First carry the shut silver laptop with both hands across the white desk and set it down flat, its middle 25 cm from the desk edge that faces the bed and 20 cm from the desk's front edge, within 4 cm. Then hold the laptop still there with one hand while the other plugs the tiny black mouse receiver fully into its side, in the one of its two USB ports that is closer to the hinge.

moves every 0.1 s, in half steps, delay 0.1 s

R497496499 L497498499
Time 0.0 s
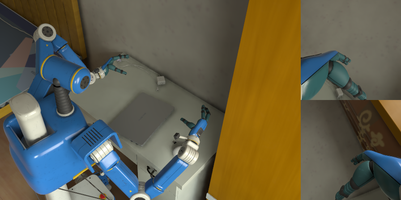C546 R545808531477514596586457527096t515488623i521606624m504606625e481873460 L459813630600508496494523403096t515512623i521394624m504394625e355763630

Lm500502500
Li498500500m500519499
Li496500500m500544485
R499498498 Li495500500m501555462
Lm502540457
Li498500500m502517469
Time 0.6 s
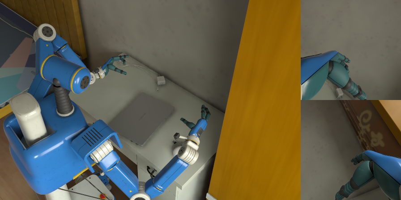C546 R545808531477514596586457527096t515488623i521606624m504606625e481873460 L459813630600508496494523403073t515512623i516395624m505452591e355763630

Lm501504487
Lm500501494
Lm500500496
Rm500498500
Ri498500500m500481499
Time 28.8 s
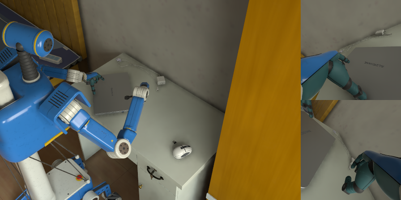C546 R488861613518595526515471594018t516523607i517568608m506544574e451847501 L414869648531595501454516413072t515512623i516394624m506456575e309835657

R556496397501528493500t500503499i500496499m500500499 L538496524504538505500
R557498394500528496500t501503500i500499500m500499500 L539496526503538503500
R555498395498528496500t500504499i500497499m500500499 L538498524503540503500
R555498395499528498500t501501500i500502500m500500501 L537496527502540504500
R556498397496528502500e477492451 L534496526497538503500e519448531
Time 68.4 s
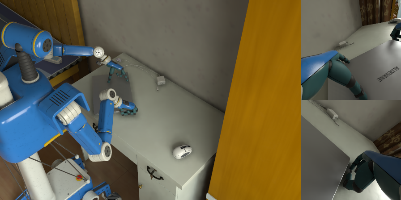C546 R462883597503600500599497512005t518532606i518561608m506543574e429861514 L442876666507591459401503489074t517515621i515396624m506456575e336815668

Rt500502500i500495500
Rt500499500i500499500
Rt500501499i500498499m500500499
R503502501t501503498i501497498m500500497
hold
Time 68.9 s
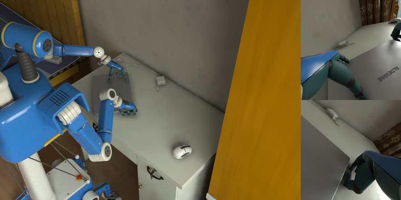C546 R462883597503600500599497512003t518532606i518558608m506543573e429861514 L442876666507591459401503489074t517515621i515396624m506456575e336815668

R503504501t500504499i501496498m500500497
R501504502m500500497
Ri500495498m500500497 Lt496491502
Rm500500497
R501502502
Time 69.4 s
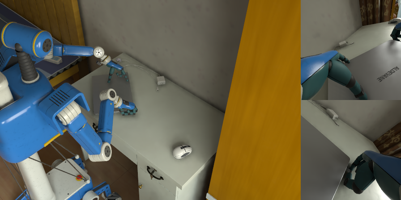C546 R462883597503600501599497512003t518533606i518558608m506543568e429861514 L442876666507591459401503489074t517515621i515396624m506456575e336815668

Ri501495498m500500497
hold
Rm500500497
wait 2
Rm500501499 Li499514503
hold
R501494502
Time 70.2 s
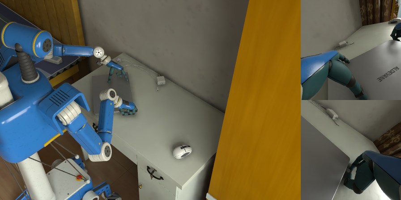C546 R462883597503600500599497512003t518533606i518558608m506544563e429861514 L442876666507591459401503489074t517515621i515396624m506456575e336815668

R501490502
hold
R501496502
hold
hold
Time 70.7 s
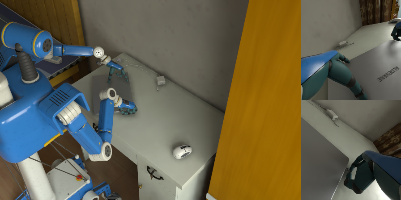C546 R462882597503600500599497512003t518533606i518558608m506544563e429861515 L442876666507591459401503489074t517515621i516396624m506456575e336815668

hold
Li498514503
hold
R502502499499498498500
R501504497499494498500
R501508497
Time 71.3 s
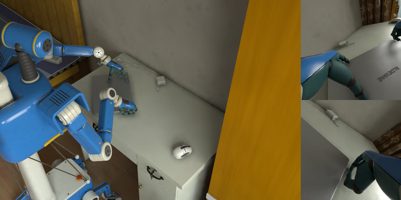C546 R462882597503600500599497512003t518533606i518558608m506544563e430860514 L442876666507591459401503489074t517515621i516396624m506456575e336815668

R500508500
R501510502
R501508502
R503510501
R501500502
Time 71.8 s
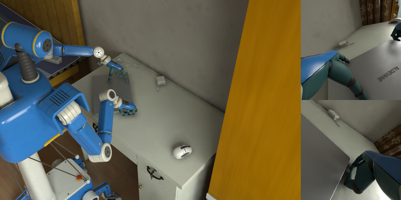C546 R462883597504600500599496514003t518533606i518558608m506544563e429861513 L442876666507591459401503489074t517515621i516396624m506456575e336815668

hold
hold
hold
hold
hold
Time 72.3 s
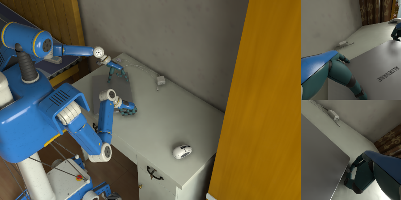C546 R462883597503600500599497514003t518533606i518558608m506544563e429861514 L442876666507591459401503489074t517515621i515396624m506456575e336815668

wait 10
Li498514503
hold
hold
hold
hold
R503498501499498503500
R503494501499494503500
R503494503499492503500
R503496505
R502500508 Li497514503
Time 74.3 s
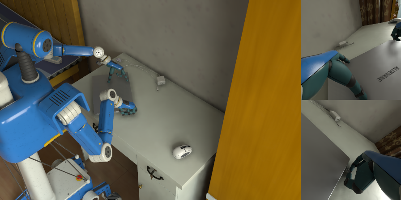C546 R462882597502600500598498518003t518533606i518558608m506544563e430860513 L442876666507591459401503489074t517515621i515396624m506456575e336815668

R500500509
R500500509
R500500509
hold
R501500506
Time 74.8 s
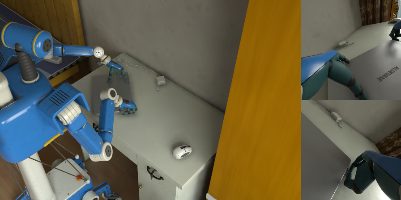C546 R462882599502600500598498518003t518533606i518558608m506544563e430860515 L442876666507591459401503489074t517515621i515396624m506456575e336815668

Li498514503
R500500504
R500500504
R501500506
R502500508
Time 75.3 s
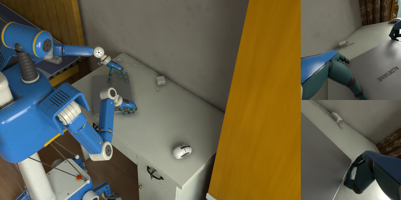C546 R462882599502600500598498518003t518533606i518558608m506544563e430860516 L442876666507591459401503489074t517514621i515396624m506456575e336815668

R502500508 Lt496491503
R501500502
hold
hold
Lt496491502i499514503
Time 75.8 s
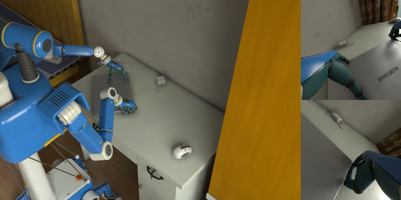C546 R462882600502600500598498518003t518533607i518558608m506544563e430860516 L442876666506591459401502489074t517515621i515396624m506456575e336815668

hold
Lt498491502
R502500499 Lt496491502
R503500497 Lt498491502
R502500495 Lt495491502
R503502492
R503502492
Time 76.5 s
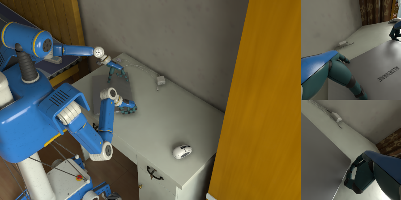C546 R462882599502600500598498518003t518533607i518558608m506544563e430860515 L442876666507591459401503489074t517515621i516396624m506456575e336815668

R502504495
R502504499
hold
hold
R501502502m500501499 Li498514502
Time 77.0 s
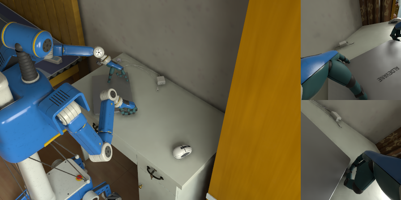C546 R462882598502600500598498518003t518533607i518558608m506544563e430860514 L442876666507591459401503489074t517515621i516396624m506456575e336815668

Rt500502499i500498499
Rt500499500i500501500m500499500
Rt500497500i500502500m500499501
Rt500495502i500505500
Rt499493500i499509499m500500503
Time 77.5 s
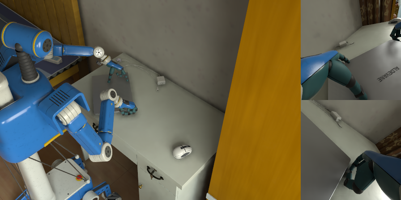C546 R462883598502600500598498518006t518531606i518560608m506544563e430860514 L442876666507591459401503489074t517515621i515396624m506456575e336815668

Rt500496500i499507500m500500506
Rm500499507
Rm500500506
Rm500500505
hold
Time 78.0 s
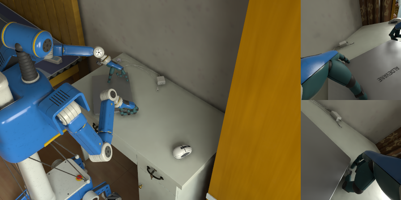C546 R462883598502600500598498518014t518526607i517568608m506543571e430860514 L442876666507591459401503489074t517515621i515396624m506456575e336815668

R502500499
R501498497500502500500m500500501
R500498496500504500500i500499500
R501498497502506499500
hold
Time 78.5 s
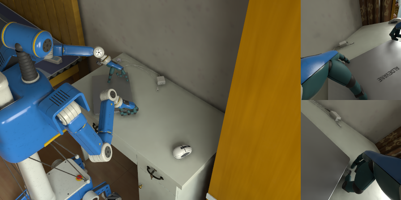C546 R462882597502600500599498516014t518526607i517567608m506543574e429861513 L442876666507591459401503489074t517515621i515396624m506456575e336815668

hold
R500500500
hold
hold
hold
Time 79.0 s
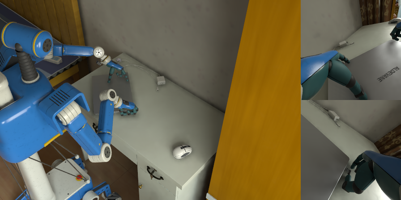C546 R462882597502600501599497515014t518526607i517567608m506543574e429861513 L442876666507591459401503489074t517515621i515396624m506456575e336815668

Li497514503
hold
hold
hold
Lt496492502
Li498514503
hold
hold
hold
hold
hold
hold
Li499514503
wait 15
R501502502498498501500
R501504502498496501500
R500508500
R502510499500498500500
R503510501
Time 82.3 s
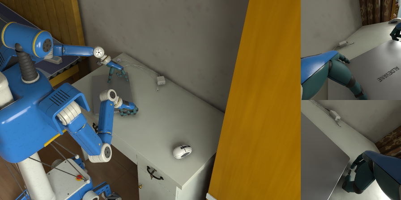C546 R462883597502600500599498517014t518526607i517567608m506543574e429861512 L442876666507591459401503489074t517515621i515396624m506456575e336815668

R501500502t499501500i500501500
Li498514503
hold
R503500501
hold
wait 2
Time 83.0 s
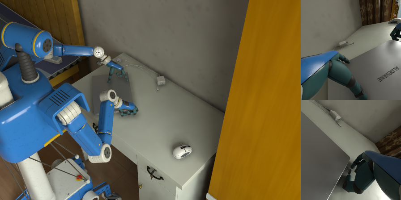C546 R462883596502600500598498517013t517527607i517567608m506543574e429861512 L442876666507591459401503489073t517515621i515396624m506456575e336815668

Rt501505500i501495500
hold
Ri500495500
Ri500495500
Rt500501500i500495500
Rt500501500i501495500
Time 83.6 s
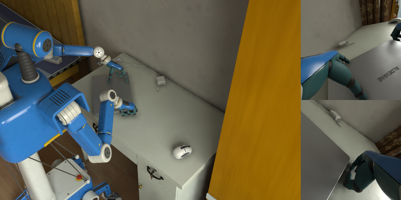C546 R462883596502600500598498517004t518532607i518560608m506543574e429861512 L442876666507591459401503489073t517514621i515396624m506456575e336815668

Rt500499500i500499500
R501502502t500501499i500498499m500500499
R501504502t500503498i500497498m500500497
hold
Rt501504498i501496498m500500497
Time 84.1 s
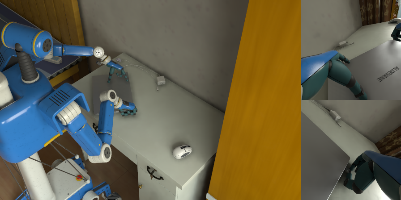C546 R462883596502600501598498517003t518533606i518558608m507544572e429861512 L442876666507591459401503489073t517514621i515396624m506456575e336815668

Rm500500497
Ri501495498m500500497
R501504502t500503499m500500497
hold
Rm500500497
hold
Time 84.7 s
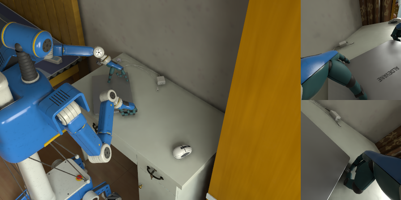C546 R462883596502600501598498517003t518533606i519558608m507544567e429861512 L442876666507591459401503489073t517514621i515396624m506456575e336815668

Rm500500497
hold
hold
Rm500501499
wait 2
R501498502
R501492502
hold
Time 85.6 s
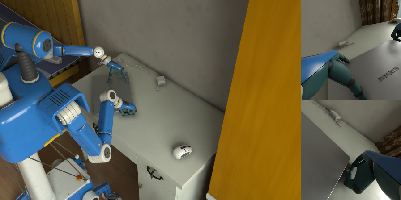C546 R462883596502600500598498517003t518533606i518558608m507545563e429861513 L442876666507591459401503489073t517515621i515396624m506456575e336815668

R503494501
hold
hold
R501500502
hold
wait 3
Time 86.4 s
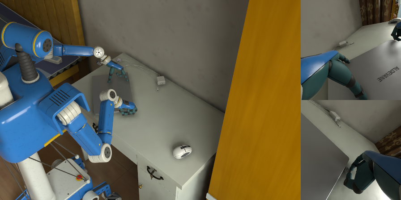C546 R462882596502600500598498517003t518533606i518558608m507545563e429861513 L442876666507591459401503489073t517514621i515396624m506456575e336815668

R502502504499502498500
R502504504499504498500
R502506504
R501508502
R501508502
R501508502
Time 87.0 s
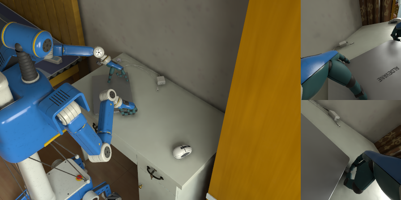C546 R462883597503600500599497515003t518533606i518558608m507545563e429861513 L442876666507591459401503489073t517514621i515396624m506456575e336815668

R501510502
R501500502
Lt496492502
hold
hold
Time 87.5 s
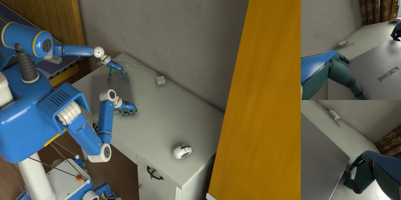C546 R462883597503600500599497515003t518533606i518558608m507545563e429861513 L442876666507591459401503489073t517514621i515396624m506456575e336815668

hold
hold
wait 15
R503498501500498500500
R503496501500496500500
R503494501
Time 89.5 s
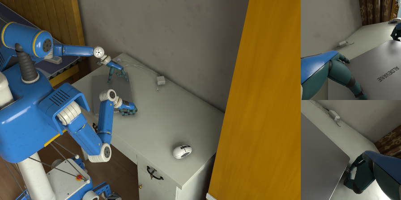C546 R462883597503600500599497516003t518533606i518558608m507545563e429861513 L442876666507591459401503489073t517514621i515396624m506456575e336815668

hold
R502498504
hold
hold
hold
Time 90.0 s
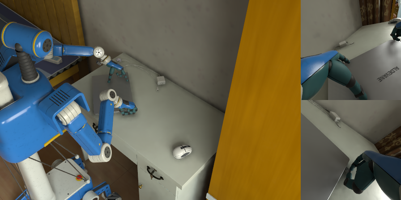C546 R462882597503600500598497517003t518533606i518558608m507545563e429861513 L442876666507591459401503489073t517514621i515396624m506456575e336815668

hold
hold
hold
hold
R501498502
R500498504
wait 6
R500500504
hold
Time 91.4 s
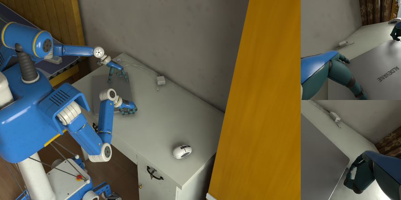C546 R462882597503600500598497517003t518533606i518558608m507545563e429861514 L442876666507591459401503489073t517514621i515396624m506456575e336815668

R500502504
hold
hold
R501500502
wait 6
R502498504
hold
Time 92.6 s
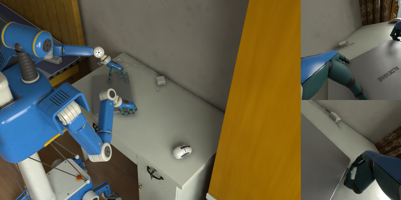C546 R462882598503600500598497517003t518533606i518558608m507545563e429861514 L442876666507591459401503489073t517514621i515396624m506456575e336815668

hold
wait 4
Li499514502
hold
Li499514503
Lt496491502
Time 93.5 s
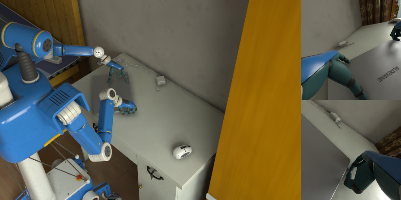C546 R462882598503600500598497517003t518533606i518558608m507545563e429861514 L442876666507591459401503489073t517515621i516396624m506456575e336815668

hold
hold
hold
hold
hold
hold
Li498514503
hold
hold
hold
hold
hold
hold
hold
hold
hold
hold
hold
hold
hold
hold
Li497514502
hold
hold
hold
Li498514503
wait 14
R502502499498498505500
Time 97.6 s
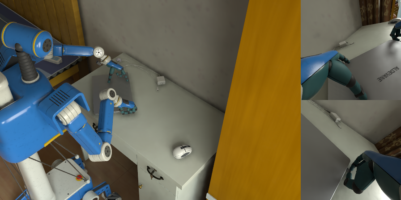C546 R462882598503600500598497517003t518533606i518558608m507545563e429861514 L442876666507591459401503489073t517514621i515396624m506456575e336815668

R503502497498498510500 Li499514503
hold
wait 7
R502500504 Li498514503
hold
hold
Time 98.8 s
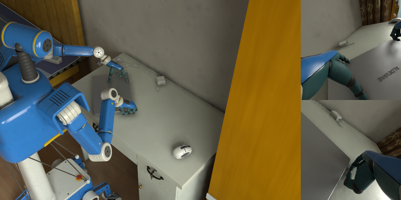C546 R462882598499600500598501518003t518533606i518558608m507545563e429861515 L442876666507591459401503489073t517514621i516396624m506456575e336815668

hold
hold
hold
hold
hold
R502502504
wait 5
R501500502
hold
hold
R502500504
hold
R499498503
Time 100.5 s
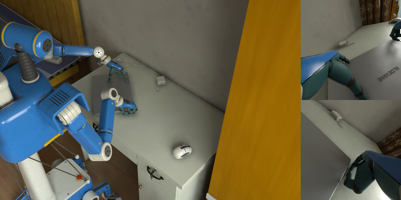C546 R462882598499600500598501518003t518533606i518558608m507545563e429861515 L442876666507591459401503489073t517514621i515397624m506456575e336815668

hold
R501500502
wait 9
R502500504
hold
R500500504
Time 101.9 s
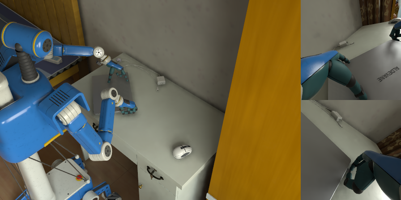C546 R462882599499600500598501518003t518533606i518558608m507545563e429861515 L442876666507591459401503489073t517514621i516397624m506456575e336815668

R500500504
R501500506
R501500506 Li498514502
R499500507
R499500507
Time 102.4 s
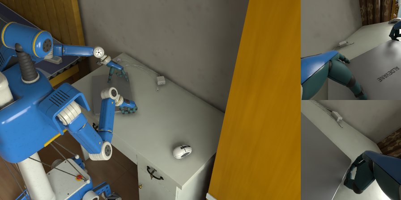C546 R462882599499600500598501518003t518533606i518558608m507545563e429861516 L442876666507591459401503489073t517514621i515396624m506456575e336815668

hold
R501500502
hold
hold
hold
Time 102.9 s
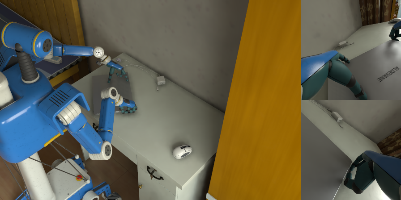C546 R461882599499600500598501518003t518533606i518558608m507545563e429861516 L442876666507591459401503489073t517514621i515396624m506456575e336815668

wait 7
Rt500502499i501496498
Rt500501499i500499499
Rt500499500i500501500
Rt500496500i500503500
Rt500494501i500505500
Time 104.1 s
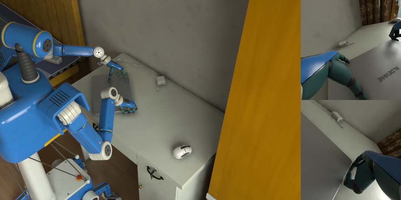C546 R461882599499600500598501518005t518532606i518560608m507545563e429861516 L442876666507591459401503489073t517514621i515396624m506456575e336815668

Ri499507500m500499505
Rt499498500m500500506
Rm500500506
R502500499m500500506
R504500494m500499505
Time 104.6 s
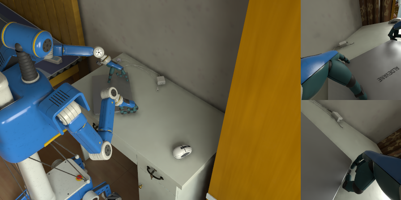C546 R461882599499600500598501518013t517528607i517566608m507544570e429861516 L442876666507591459401503489073t517514621i515396624m506456575e336815668

R503500488
R504500480501500502500i500499500
R501500478504500500500
R494502483512496501500
R486502493521494502500
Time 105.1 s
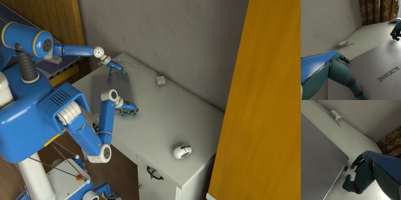C546 R461882595499600503598501519012t517528607i517566608m507543574e428861510 L442876666507591459401503489073t517514621i515396624m506456575e336815668

R482502499523492503500
R481502502522494501500
R486502502518494501500
R490502502512496501500
R496500502507498501500
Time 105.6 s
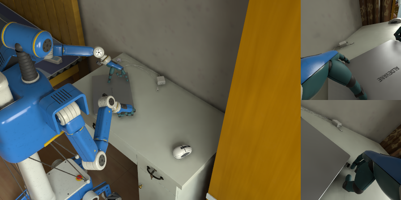C546 R457882596497598519597498524012t517528607i517566608m507543574e423862501 L442876666507591459401503489073t517514621i515396624m506456575e336815668

hold
hold
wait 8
R500500504
R500502509500498500500
R501502513
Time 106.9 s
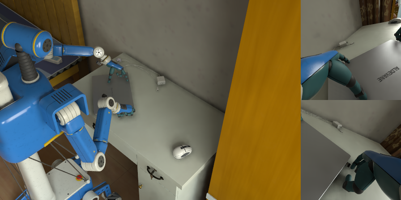C546 R457882596497598521597498524012t517528607i517566608m507543574e422862501 L442876666507591459401503489073t517514621i515396624m506456575e336815668

R501500511
R501498511
R499500512
R499500512 Li498514503
R497500512i500501500
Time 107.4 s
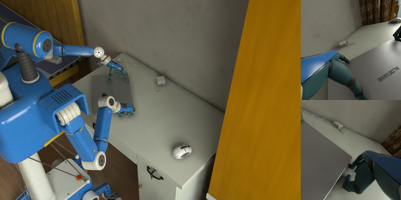C546 R457882598497598521597498524012t517528607i517565608m507543574e423862503 L442876666507591459401503489073t517514621i515396624m506456575e336815668

R498500514
R498500514i500501500 Li498514503
R497500517i500501500
R499500516
R499500516
